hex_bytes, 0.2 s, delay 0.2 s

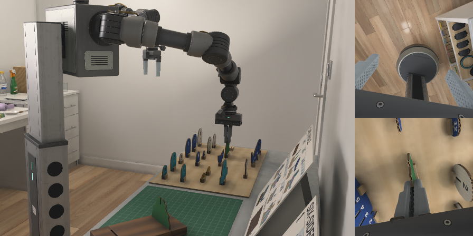R 232 434 1675, 0 100 0, -95 0 32, 3. L -131 183 2066, 0 100 0, 59 0 -81, 110. Base. Camera 515, 1 20 98, 100 -3 0

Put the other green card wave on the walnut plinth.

86A8106668068007D4FEF800800800800800800000800800800
